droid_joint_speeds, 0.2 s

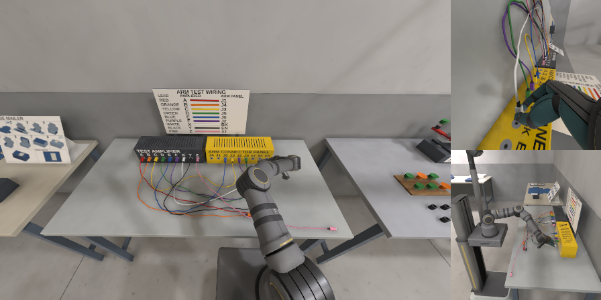R joints -25 81 -65 84 -49 -85 7, 624 -33 69, 69 -2 -73, 2 100 0, 2, tips 13 27 104, 13 47 106, 5 38 53. Torso joints 584. Base. Camera 22 161 760, 71 2 -70, 3 -100 0

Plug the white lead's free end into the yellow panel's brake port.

[0.13, 0.08, 0.04, -0.31, 0.00, 0.13, 0.10, 1.00, 0.000, 0.000, 0.000, 0.000, 0.000, 0.000, 0.000, 0.000, 0.000, 0.000, 0.000, 0.000, 0.00]
